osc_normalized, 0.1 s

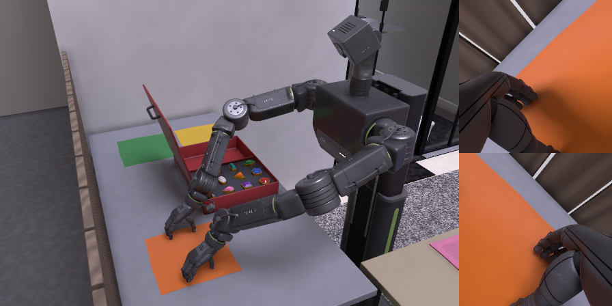R 654 -91 16, 0 0 -100, 100 0 0, 70, tips 13 -2 105, 18 81 105, 3 81 105, -10 81 102, -24 81 89. L 653 96 16, 0 0 -100, -100 -1 0, 70, tips 12 2 104, 18 -80 105, 3 -81 105, -11 -82 102, -24 -81 89. Base. Camera 876 946 951, -31 -80 -51, -93 37 -2

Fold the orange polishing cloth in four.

[0.000, 0.000, -0.005, 0.000, 0.000, 0.000, -0.75, 0.000, 0.000, 0.000, 0.000, 0.000, 0.000, 0.000, 0.000, 0.000, 0.000, 0.000, 0.000, 0.000, 0.000, 0.000, -0.001, 0.001, -0.007, 0.000, 0.000, 0.000, -0.75, 0.000, 0.000, 0.000, 0.000, 0.000, 0.000, 0.000, 0.000, 0.000, 0.000, 0.000, 0.000, 0.000, 0.000, 0.000, 0.000, 0.000, 0.000]
